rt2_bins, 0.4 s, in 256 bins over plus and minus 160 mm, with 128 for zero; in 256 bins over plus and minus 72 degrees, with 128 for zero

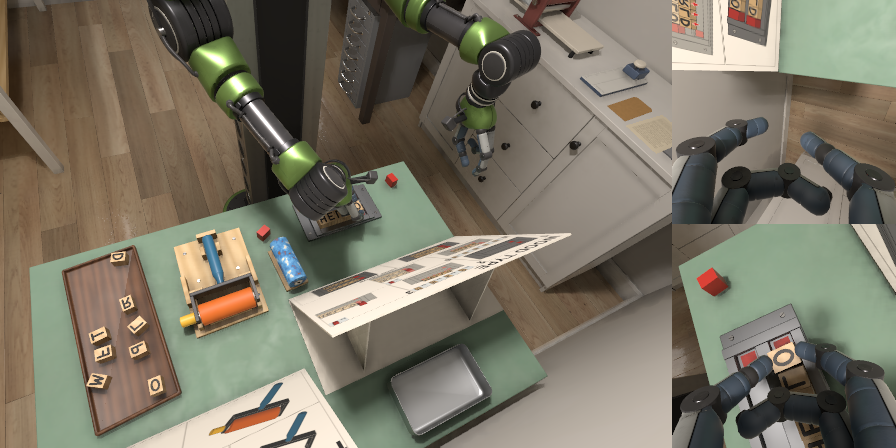R 345 27 44, 3 48 -88, 95 -29 -13, 0, tips 0 -19 146, 12 19 147, -12 -22 98. L 390 282 146, 48 7 -88, -88 2 -48, 8, tips 0 24 146, 12 -23 147, -12 21 97. Base. Camera 726 -272 719, -44 30 -85, 40 91 12

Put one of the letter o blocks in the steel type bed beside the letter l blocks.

0 127 127 123 128 128 125 254 128 128 128 128 128 128 128 128 128 128 128 128 128 128 128 240 128 128 128 128 128 128 128 128 128 128 128 128
